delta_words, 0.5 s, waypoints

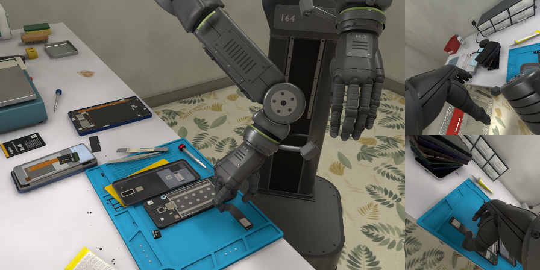R 62 479 496, -1 100 0, -86 0 -52, 15, tips 14 20 91, 15 59 92, 6 37 62, -8 33 55, -18 33 50. L 200 282 486, 0 100 0, 23 0 97, 81, tips 13 10 103, 18 -89 104, 3 -90 105, -11 -90 102, -24 -88 86. Camera 502, 0 55 83, 100 0 0

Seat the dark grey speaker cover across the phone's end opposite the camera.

R right 3 down 16 tipaway 0 open 1t500499500i500500500m500500500r500500500l500500500 L right 0
